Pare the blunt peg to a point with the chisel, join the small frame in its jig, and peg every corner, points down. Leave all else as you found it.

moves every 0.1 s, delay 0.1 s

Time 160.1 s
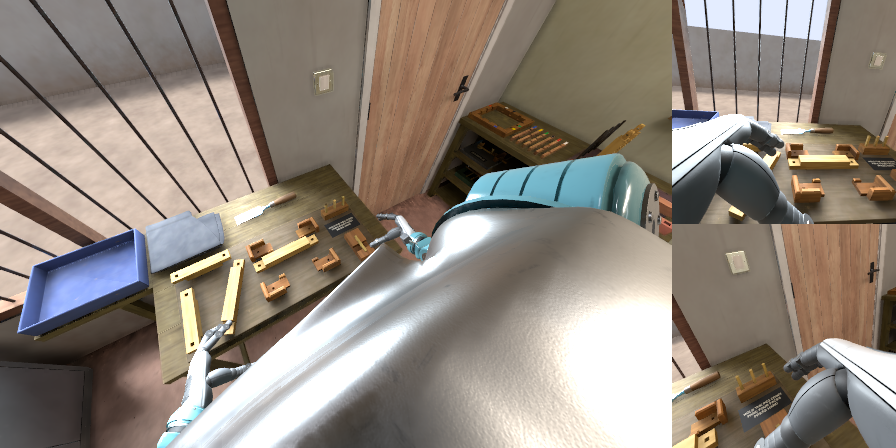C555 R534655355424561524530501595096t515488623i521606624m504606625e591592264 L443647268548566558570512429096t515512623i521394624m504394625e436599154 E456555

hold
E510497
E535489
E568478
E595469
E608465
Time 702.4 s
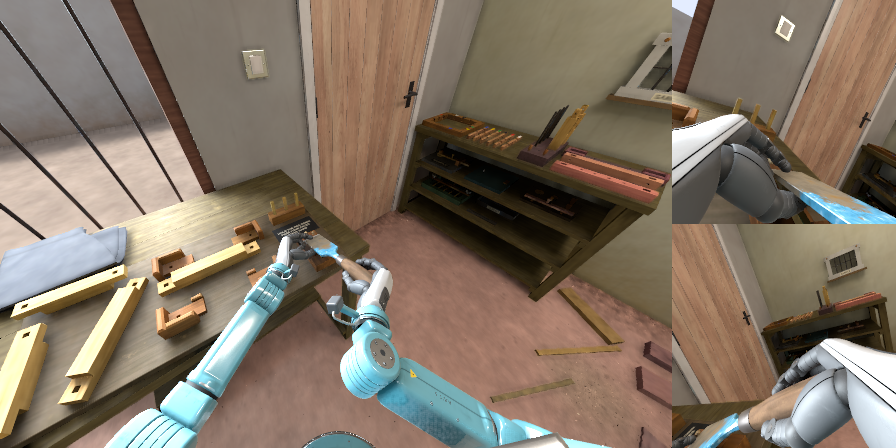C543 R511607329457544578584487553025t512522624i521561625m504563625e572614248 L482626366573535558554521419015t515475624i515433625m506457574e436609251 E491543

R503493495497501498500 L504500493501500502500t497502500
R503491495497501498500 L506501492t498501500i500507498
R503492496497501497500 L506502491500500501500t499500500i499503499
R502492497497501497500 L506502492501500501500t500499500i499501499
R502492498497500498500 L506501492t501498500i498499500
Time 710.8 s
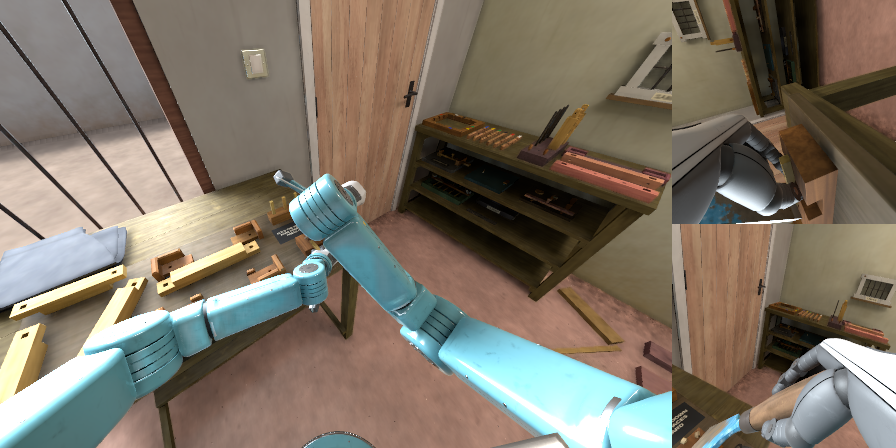C543 R500581350475585547574486565025t511522624i521562625m504564626e541594287 L486630362453554570417500444002t515466624i516440625m506457574e429588277 E491543

Lm500500497
Rt505525494m500491496 Li502512496m500500497
Lm500500497
Lm500500497
Lm500500497
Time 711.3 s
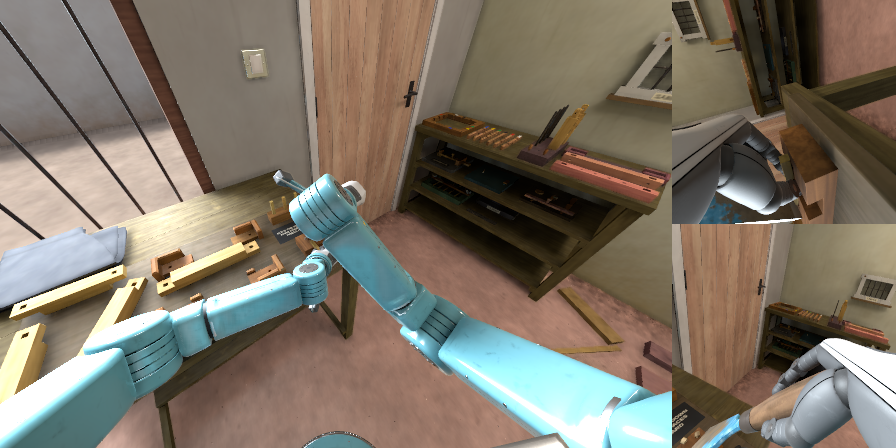C543 R500581350475585547574486565025t512522624i521562625m504564626e541594287 L486630362453553570417500444000t515462623i516443624m506456569e429588277 E491543

L499500501
L498500503m500500497
L498500504
L498500503
L498500503m500499498
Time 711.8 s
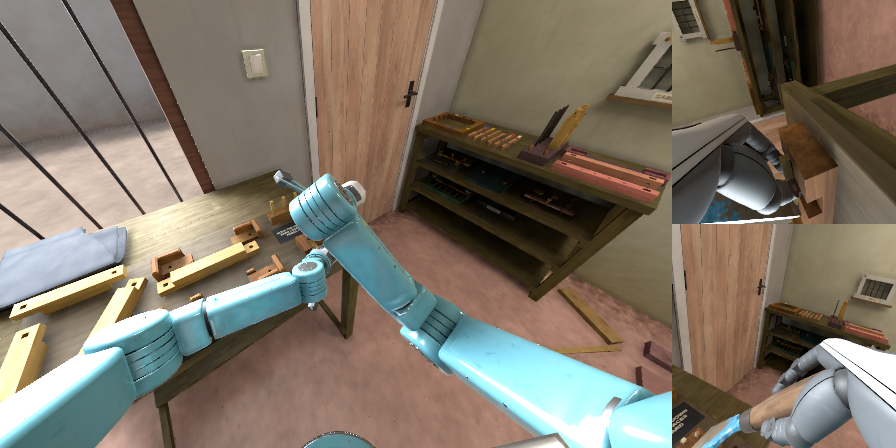C543 R500581350475585547574486565025t512522625i521562625m504564626e541594287 L486630363453553570417500444000t515463623i516443624m506456564e429587278 E491543

L498500503
L499501501
Rt503524493 L500502500
hold
hold
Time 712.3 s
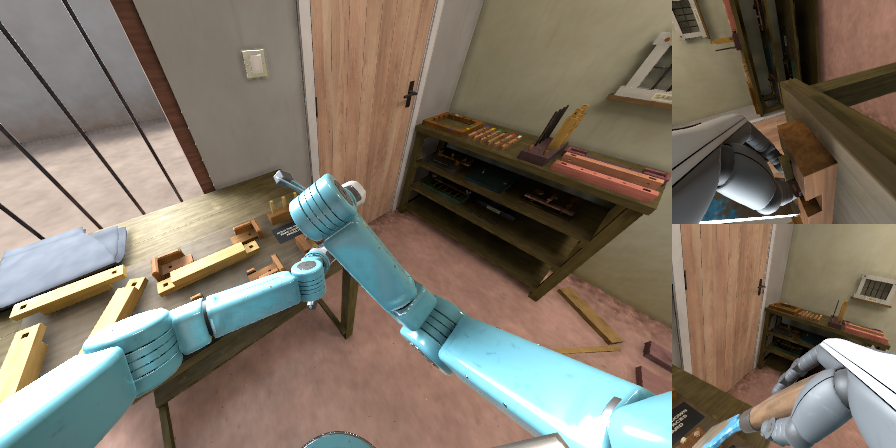C543 R500581350475585547574486565025t512522624i521562625m504564626e541594287 L485630364453553570417500444000t515462623i516443624m506455563e429587278 E491543

L499501500
L498500501
L498501501
Lt502487496
hold
hold
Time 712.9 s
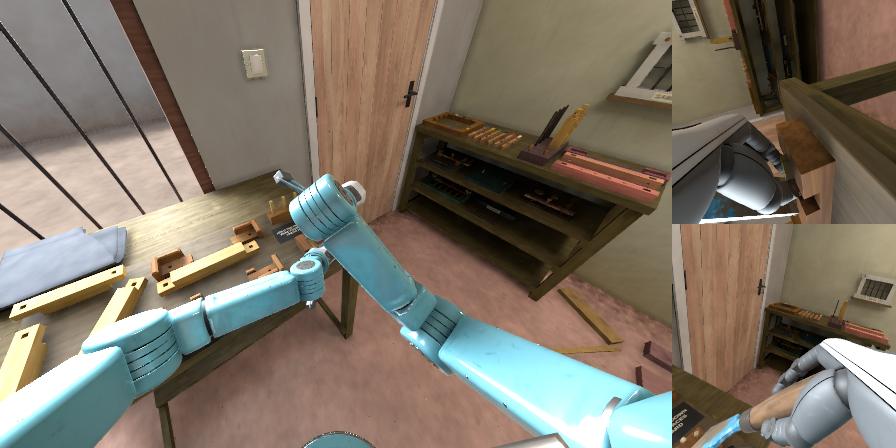C543 R500581350475585547574486565025t512522624i521562625m504564626e541594287 L485630364453554570417500444000t515462623i516443624m506455563e428587278 E491543

L501499499t501494498i501506498
L502499498t500500499i500501500
Lt500501500i500499500
Lt500501500i500498500
L501499500t500501500i500498500
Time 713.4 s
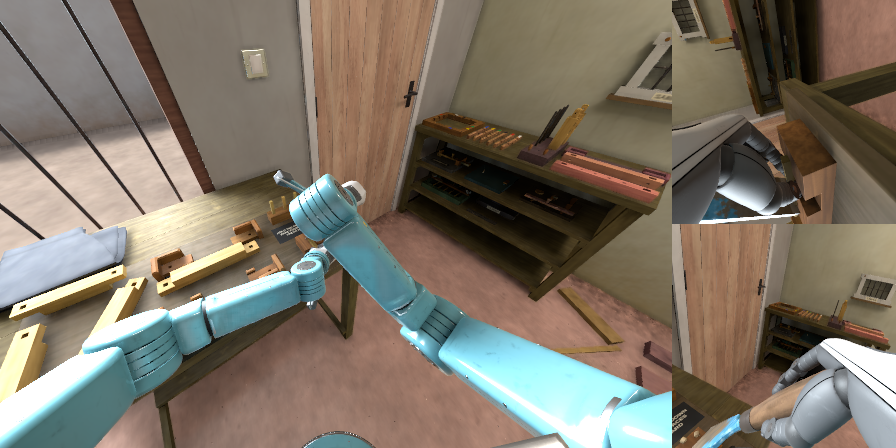C543 R500581350475585547574486565025t512522624i521562625m504564626e541594287 L485630363453553570417500444001t515464624i516442625m506455563e428587278 E491543

Lt500502500i500497500
L503498502t500503500
L505498504t500504500m500500501
Rt502524493 L505497504i499498500m500501504
L503496502t500502500
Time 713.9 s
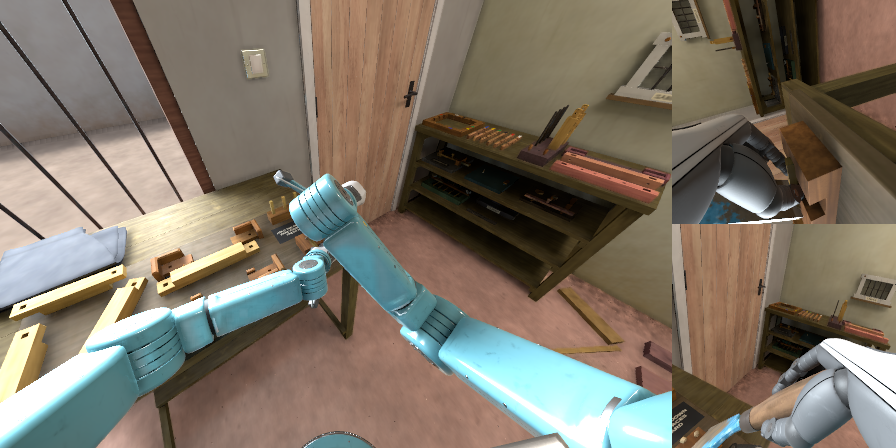C543 R500581350475585547574486565025t512522624i521562625m504564626e541594287 L486630364453554570417500444007t515469624i516438625m506455563e430587278 E491543

L502496502m500500502
L502496502m500500501
L503496502t500498499
L503496502
L503497502
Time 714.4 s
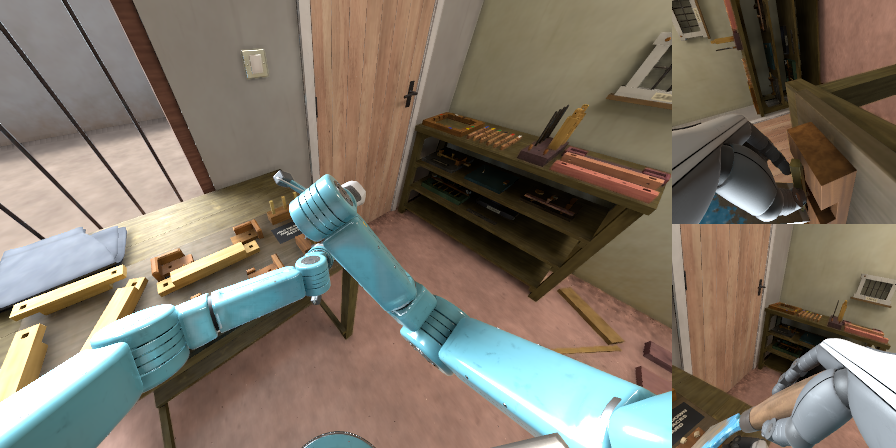C543 R500581350475584547574486565025t512522624i521562625m504564626e541594287 L488628365453554570417500444010t515472624i515436625m507456566e431586279 E491543

L503498502
L504498502t501497500
L504499502
L504499502
hold
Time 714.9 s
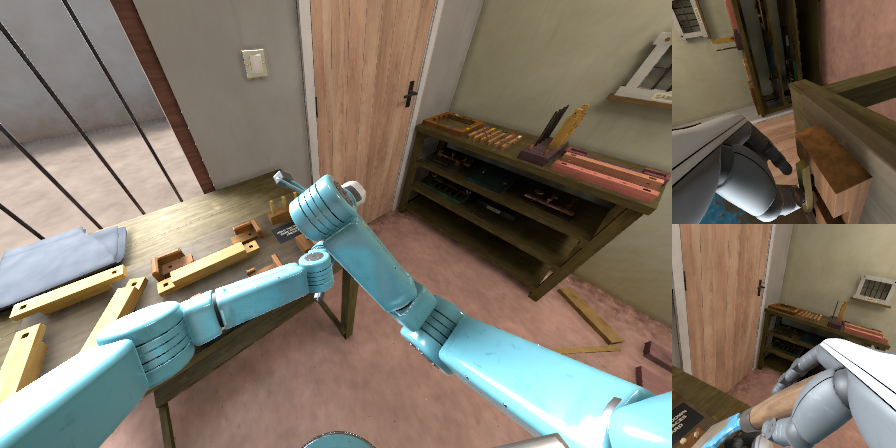C543 R500581350475584547574485565025t512522624i521562625m504564626e541594287 L490627367453553570417500444009t515470624i515436625m507456566e433585280 E491543

L501498500
L498496498e496496502
L495496495
L493499493t500502500m500500502
L495505495i500499500m500502504
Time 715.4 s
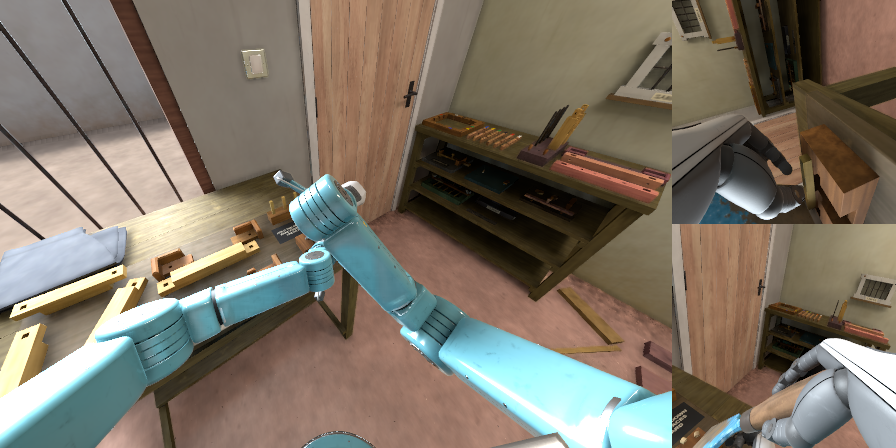C543 R500581350475585547574486565025t511522624i521562625m504564626e541594287 L489625366453553570417500444007t516469624i515436625m507456566e432584280 E491543

L498508499t500503501m500502504
L500506500m500501503
Lm500500502
hold
L500500500m500499502
hold
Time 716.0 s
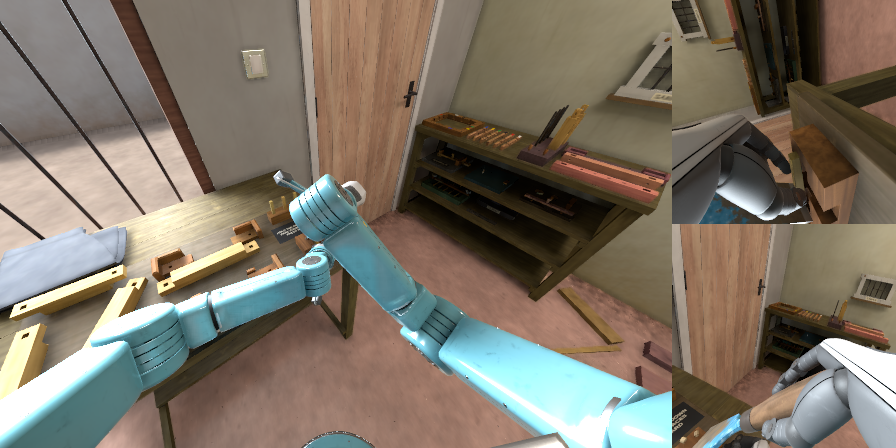C543 R500581350475585547574486565025t511522624i521562625m504564626e541594287 L488628365453553570417500444010t515472625i515435625m507458572e431586279 E491543

L500501500501498500500t500498500m499498503
L500503501501493500500t500494499i500503500m499499501
L500504501500492500500t500497500i500500501m500499501
L500504500t500497499i500501500
L500503500500498501500t500491498i501508498m500500498
Lt500501500i500502500m500500501
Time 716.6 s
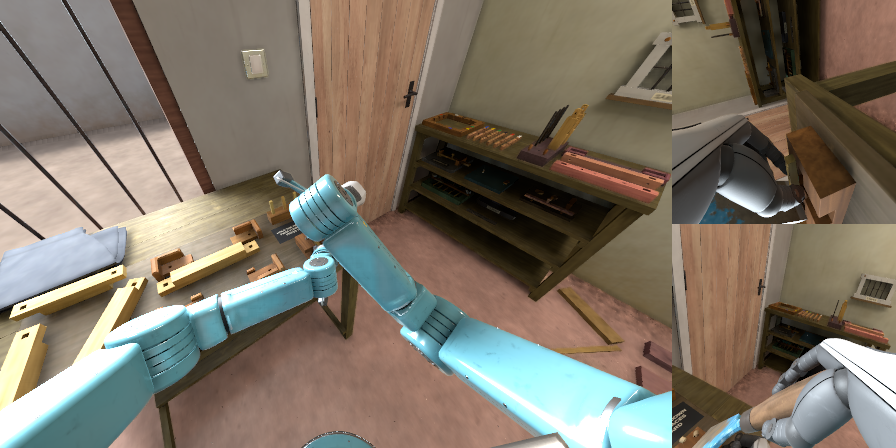C543 R500582350475585547574486565025t511522624i521562625m504564626e541594287 L488629365448553566422500438007t516468624i516436626m506457574e435587279 E491543

L500500500500500500500m500500501
hold
hold
Lt500497500i500504500
Lt500496499i500504499
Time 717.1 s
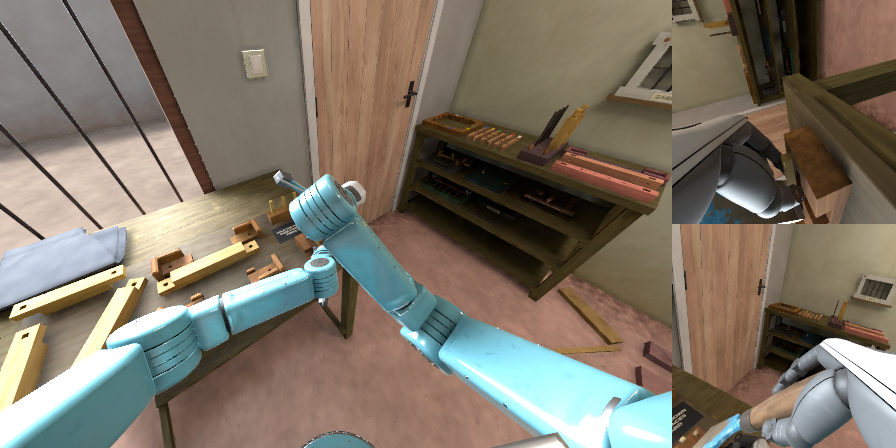C543 R500581350475585547574486565025t511522624i521562625m504564626e541594287 L488630365447553566422500437006t515468624i516438626m506457574e436587279 E491543

Lt500499500i500502500
Lt500499500i500502500
Lt500493498i501508498m500500498
Lt501486496i502514495m500500497
Lt501485495i502514494m500500497
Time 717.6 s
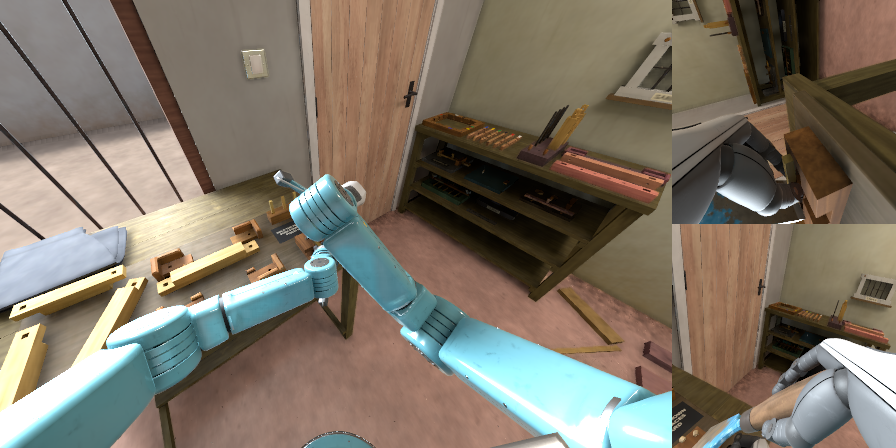C543 R500581350475585547574486565025t511522624i521562625m504564626e541594287 L488630365447553566422500437000t515465624i516443625m506456574e435587279 E491543

Lt501488496i502512495m500500497
L499500499502501497500t501489496i502511496m500500497
L496499497505503492500t501490497i502510497m500500497
L493499496508505488500m500500497
L493500496510506487500t501491497i501510496m500500497
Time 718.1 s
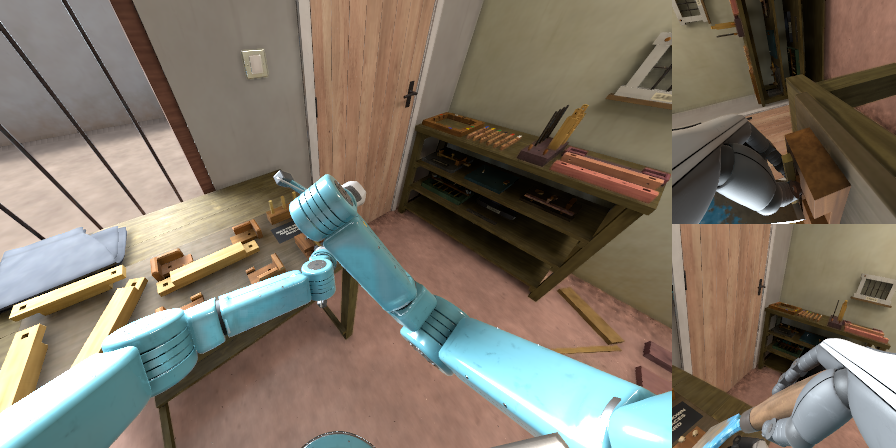C543 R500582350475585547574486565025t511522624i521562625m504564626e541594287 L487629365451553569421506439000t515464623i516444625m507456569e433588278 E491543

L495501496509505489500t501492498i501508497m500500497
L497502497505503494500t501494498i501506498m500500497
Lm500500497
L498501499t501495498i501505498m500499498
L498501498t501495499
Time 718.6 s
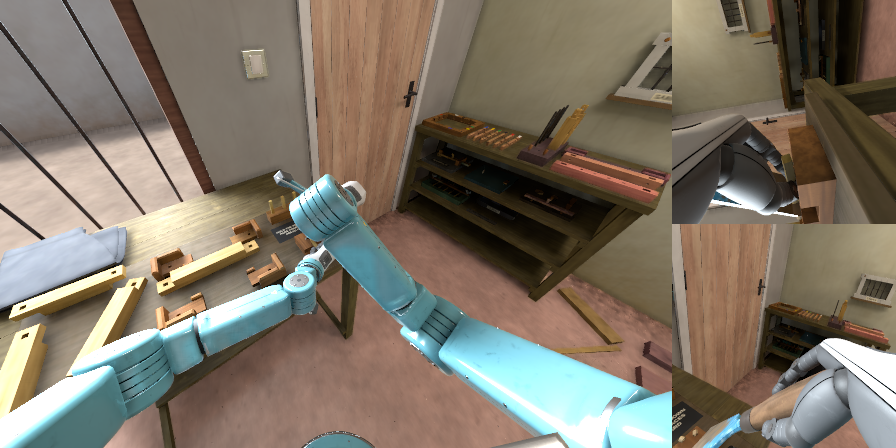C543 R500581350475585547574486565025t511522624i521562625m504564626e541595287 L486630364464552578419525446000t515464624i516443625m507456564e425592272 E491543

L498501498
L499501499498500503500t502492498i501508497
L500501500494500509500i501510497e503489512
L502501501491500513500m500500499
L502502501491500514500t501494498i501509497
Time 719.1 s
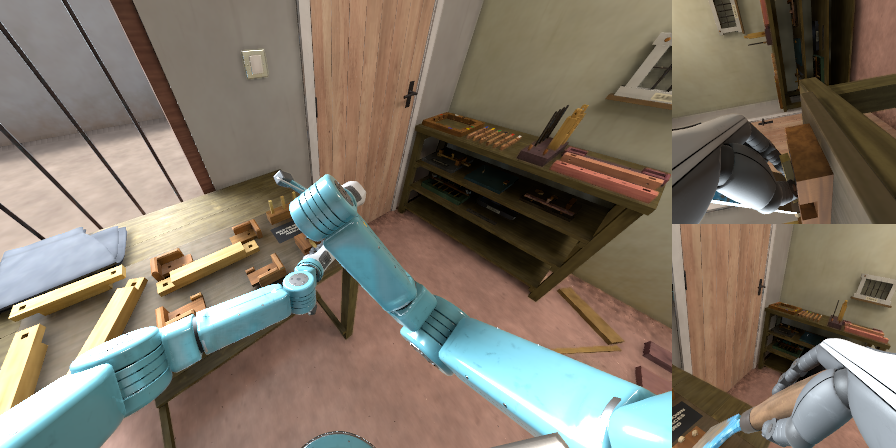C543 R500581350475585547574486565025t511522624i521562625m504564626e541594287 L485630363461552576418518445000t515463624i516442625m507455563e425591274 E491543

L501502500493500511500t501495498i501507497
L501501500t502496499i501506498
L500501500498500501500
Lt502493498i501508497m500500501
Lt502492498i502509497
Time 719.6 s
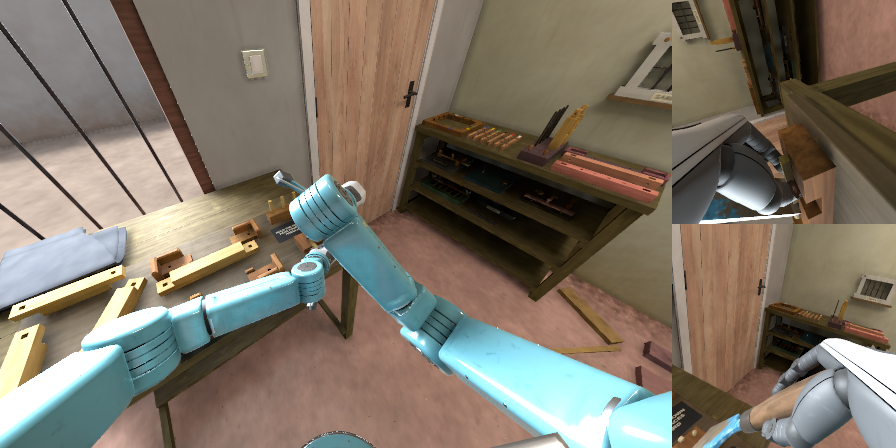C543 R500581350475585547574486565025t511522624i521562625m504564626e541595287 L485630363453553571417500445000t515464624i516443625m507455563e428586278 E491543

Lt502493498
R502501498502500502500
R504503496504500503500e511507496 Lm500500499
R504505494505500504500e513509494 Li501508498
R504505493505500505500
